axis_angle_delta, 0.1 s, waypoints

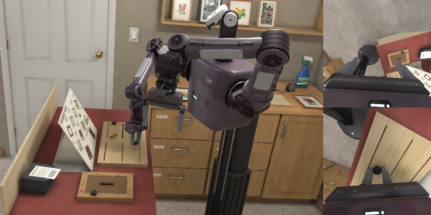R 247 -366 67, 0 0 -100, 100 9 0, 25. L 424 181 469, 0 0 -100, 70 -71 0, 110. Base. Camera 985 1108 1020, -47 -78 -41, -88 47 9

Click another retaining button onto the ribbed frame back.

right position: 5.9 8.2 0.1; rotation: -0.41 -0.54 0.74 0.2; gripper: 0.0
left position: 0.0 0.0 0.0; rotation: -0.97 -0.19 0.14 0.1
base: 0.0 0.0 0.0
